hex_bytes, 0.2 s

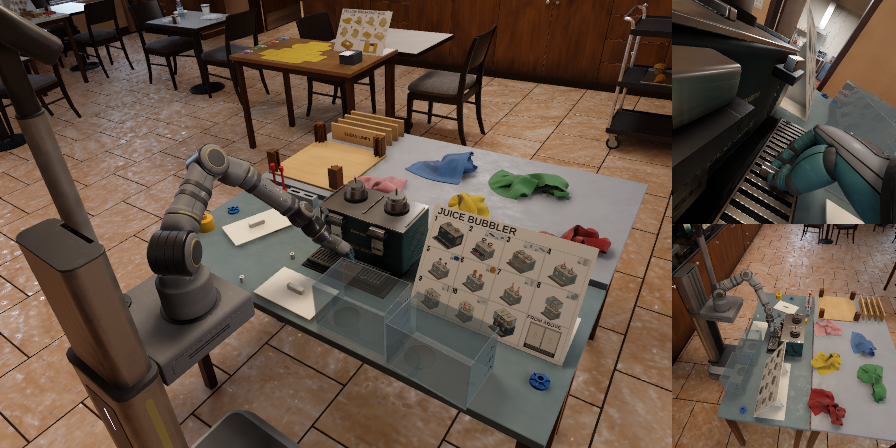R -29 953 1221, 21 95 25, 78 -1 -62, 3, tips 13 30 105, 18 45 106, 4 47 105. Base. Camera 1005, -4 55 83, 100 7 0

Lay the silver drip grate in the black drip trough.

7FE80A80F800800800FFF7EE78082D80E8598227FE82581B800800800
